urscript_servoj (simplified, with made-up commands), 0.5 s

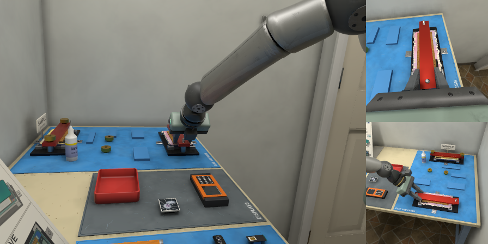R joints -11 57 -52 98 -3 22 -104, 533 -379 44, 0 -70 -71, -100 1 0, 35. Torso joints 462. Base. Camera 729 413 299, -23 -94 -24, -97 22 6
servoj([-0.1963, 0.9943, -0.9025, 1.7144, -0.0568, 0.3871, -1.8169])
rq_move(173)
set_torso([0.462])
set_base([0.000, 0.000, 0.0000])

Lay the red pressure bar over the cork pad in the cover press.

servoj([-0.1921, 0.9898, -0.8977, 1.7157, -0.0550, 0.3840, -1.8192])
rq_move(148)
set_base([0.000, 0.000, 0.0001])
